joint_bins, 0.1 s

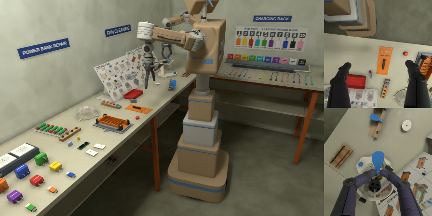R joints 111 48 -120 89 -75 16 97, 417 -392 1049, 0 4 -100, 84 54 2, 8, tips 0 -12 145, 0 12 146. L joints 114 43 -115 128 -72 8 82, 315 277 1049, 1 0 -100, 0 100 0, 126, tips 0 75 146, 0 -74 147. Torso joints 615. Base. Camera -251 1601 1587, 31 -84 -46, -94 -33 -4

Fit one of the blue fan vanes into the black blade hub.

126 126 126 113 128 132 142 0 128 128 128 128 128 128 128 128 128 128 128 128 128 255 128 128 128 128 128 128 128 128 128 128
